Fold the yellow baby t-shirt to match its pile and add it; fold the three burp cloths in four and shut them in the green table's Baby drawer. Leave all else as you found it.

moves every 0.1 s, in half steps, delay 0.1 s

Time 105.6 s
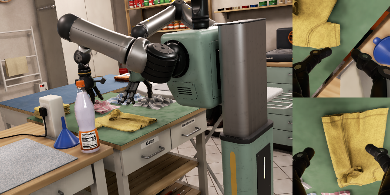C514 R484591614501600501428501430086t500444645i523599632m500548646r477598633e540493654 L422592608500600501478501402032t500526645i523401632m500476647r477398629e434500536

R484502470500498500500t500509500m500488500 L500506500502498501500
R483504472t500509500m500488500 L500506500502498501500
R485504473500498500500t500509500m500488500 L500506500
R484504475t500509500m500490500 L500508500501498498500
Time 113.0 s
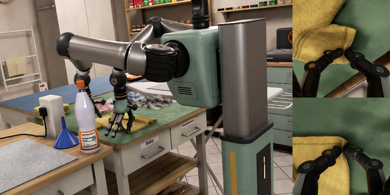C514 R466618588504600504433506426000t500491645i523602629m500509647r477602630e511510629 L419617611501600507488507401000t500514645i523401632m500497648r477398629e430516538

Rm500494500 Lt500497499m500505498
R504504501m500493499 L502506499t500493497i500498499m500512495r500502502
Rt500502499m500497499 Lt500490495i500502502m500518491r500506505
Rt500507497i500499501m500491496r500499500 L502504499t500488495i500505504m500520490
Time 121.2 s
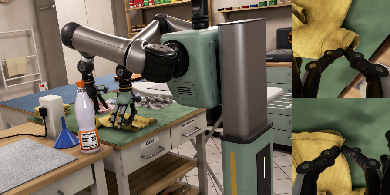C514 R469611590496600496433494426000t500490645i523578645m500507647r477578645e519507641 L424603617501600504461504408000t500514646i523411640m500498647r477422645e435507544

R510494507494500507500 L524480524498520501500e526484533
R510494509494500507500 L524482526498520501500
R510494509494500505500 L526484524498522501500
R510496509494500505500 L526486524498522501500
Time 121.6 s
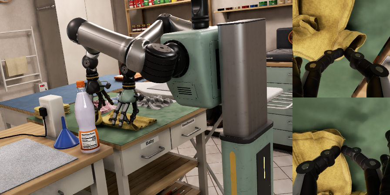C514 R471610592491599490434487426000t500490645i523578645m500507647r477578645e525507649 L430599623501600502446502416000t500514646i523411640m500498647r477422645e441503551

R510496507494500507500 L524490526497520503500
R510498507494500507500 L526494524498520501500
R510498509494500507500 L526498524499522502500
R510500507494500505500 L526502524500522500500
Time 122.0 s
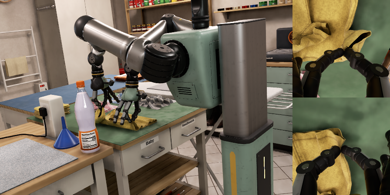C514 R472609594486598486435480427000t500490645i523578645m500507647r477578645e530509654 L435597629500600500433500426000t500514646i523411640m500498647r477422645e446502558

R510502507494500505500e521502521 L526504524500522500500
R508502507494500505500e521504521 L526506524500522500500
R508502509494500505500 L526508524502520501500
R510502507494500505500 L526510524502522501500
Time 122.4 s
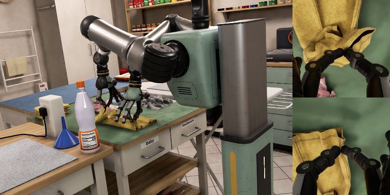C514 R474610596483597482435475428000t500490645i523578645m500507647r477578645e534510659 L440598635500600500421500438000t500514646i523411640m500498647r477422645e451503563

R510504507494500505500 L524512524500522500500
R508504507494500507500 L521512521500520500500
R508504507494500507500 L522514519500522500500
R508506507494500505500 L520516518502522501500
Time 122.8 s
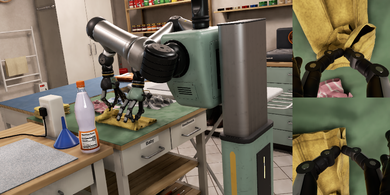C514 R475611598479595477437469429000t500490645i523578645m500507647r477578645e539512664 L445601640500600500412500452000t500514646i523411640m500498647r477422645e455505569

R508508507 L518522516502520501500
R509508505497500503500 L516524515500520500500
R507508504496500505500 L515524513500518500500
R507508506497500503500 L514522510500516500500
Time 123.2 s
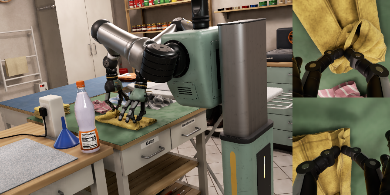C514 R477613599476594474437465430000t500490645i523578645m500507647r477578645e543515667 L448607644500600500406500467000t500514646i523411640m500498647r477422645e458509573

R505508504498500501500 L510518507502514501500
R504506501498500501500 L507512504502510501500
L504506499500504500500
hold
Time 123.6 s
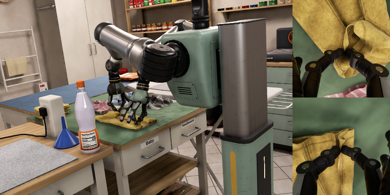C514 R478615601475593472438462431000t500490645i523578645m500507647r477578645e545517668 L450610646500600501403500475000t500514646i523411640m500498647r477422645e460510574

hold
hold
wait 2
R497498495 L499498496
hold
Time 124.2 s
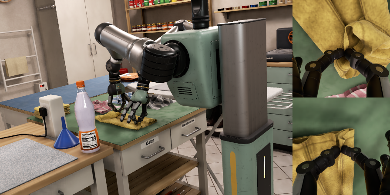C514 R478614600475593472438462431000t500490645i523578645m500507647r477578645e545517668 L450611646500600500403500475000t500514646i523411640m500498647r477422645e460510574

L499498496
hold
hold
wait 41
R502500499502500499500 L502500499
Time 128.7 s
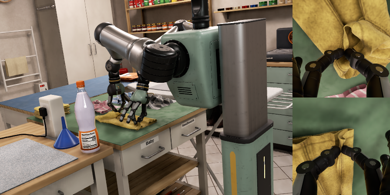C514 R477614600475593472438462431000t500490645i523578645m500507647r477578645e544517668 L450611646500600500403500475000t500514646i523411640m500498647r477422645e459510574

R502502499506500495500 L504502499500498500500e500516506
R502502501509500492500 L506504502500496500500e502520509
R502502501511500491500 L506504502500496500500e504520509
R504502501511500491500 L506504502500496500500e505520510
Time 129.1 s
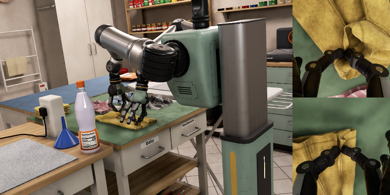C514 R478615601479595476437468430000t500490645i523578645m500507647r477578645e542515666 L451611647500600500404500473000t500514646i523411640m500498647r477422645e459512575

R504502499511500491500 L508506502500496500500e505520510
R504502499511500491500 L507504504500496500500
R504502501509500492500 L506504502500496500500
R502500501506500493500 L504502501
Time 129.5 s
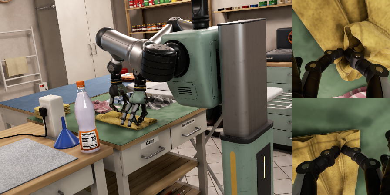C514 R479616602486598485435479427000t500490645i523578645m500507647r477578645e535512661 L452613648500600500405500470000t500514646i523411640m500498647r477422645e460516576

R502500499506500495500 L504502501500498500500
hold
hold
hold
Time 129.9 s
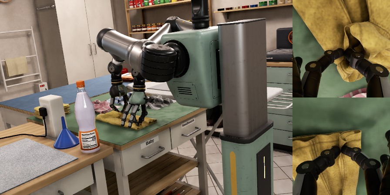C514 R479616602488598487434482427000t500490645i523578645m500507647r477578645e534512659 L453613648500600500405500469000t500514646i523411640m500498647r477422645e461516577

R502498501503500497500 L505498497
R504498501506500495500t500508496i500503498m500487493r500503499 L509500498t500491496i500498498m500512493r500497499
R505498504508500494500t500497499i500514492m500501498r500514493 L513500499t500501498i500496497m500496498r500486493
R507498506509500492500t500486500i500518490m500515499r500518490 L515500500t500510499i500489491m500481499r500482490
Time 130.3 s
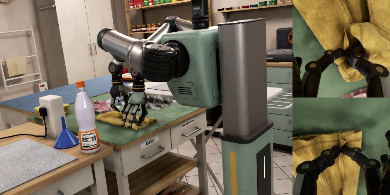C514 R480616603491599490434487426000t500490645i523581643m500507647r477582643e532511657 L454614649500600500405500469000t500514645i523412641m500497647r477418643e461516577

R508498507509500492500t500483500i500518489m500518500r500520486 L514500502t500513500m500478500r500480486
R508498507509500492500t500484501i500513490m500518501e486490483 L514500502m500480501
R510498507506500493500t500491500i500506494m500509500r500507494e490488485 L516498503
R512498508506500493500t500497500i500504496m500503500 L516496503t500503500m500496500r500496497
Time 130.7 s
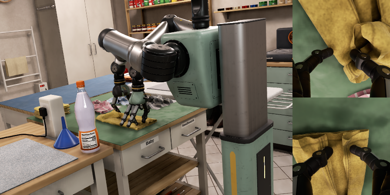C514 R481616605497600496433495426033t500474645i523599633m500525647r477598633e529508654 L457614650500600500405500469032t500526645i523405636m500476647r477399631e462516578

R510496507506500495500t500499500r500503498 L513494504i500495496
R508492507506500495500r500503497 L510492503
R507492506 L506492500
R505492504 L503492497i500496497
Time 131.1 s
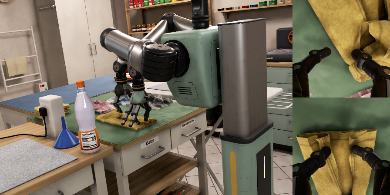C514 R483615607500600499433500426034t500473645i523598633m500525647r477602630e529506653 L459613651500600500405500469034t500527645i523402633m500475646r477397629e464516579

R506490502r500501499 L501490496i500496496
R504488501 L499488498i500496496
R503488503 L501488498
R503488503 L501488498
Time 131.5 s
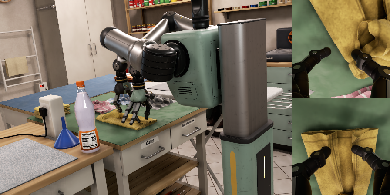C514 R484613607500600500433500426034t500473645i523598633m500525647r477603629e530505653 L459611651500600500405500469034t500527645i523399630m500475646r477397629e464515579

R504488501 L499486496
R504488501 L499486496
R504486501 L499484496
R502484499 L499484496
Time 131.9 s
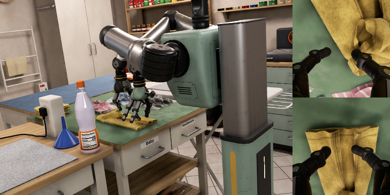C514 R485611608500600500433500426034t500473645i523598633m500525647r477603629e532504654 L459608651500600500405500469034t500527645i523398629m500475646r477397629e464514578

R502482499 L499482496
R502482501 L499482496
R502482501 L497480495
R502482501 L495480494
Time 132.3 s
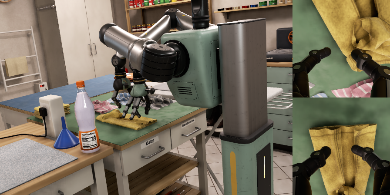C514 R485607609500600499433500426034t500473645i523598633m500525647r477603629e533502654 L458605650500600500405500469034t500527645i523398629m500475646r477397629e464512577

R502484501 L495482494
R501484498 L497484495
R501486498 L497486495
R501490498 L497488495
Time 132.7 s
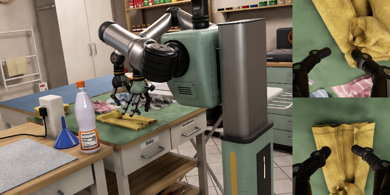C514 R485604609500600500433500426034t500473645i523598633m500525647r477603629e535500654 L457601650500600500405500469034t500527645i523398629m500475646r477397629e463509576

R501494498
hold
hold
Li500505504
L501498496i500506505r500506505
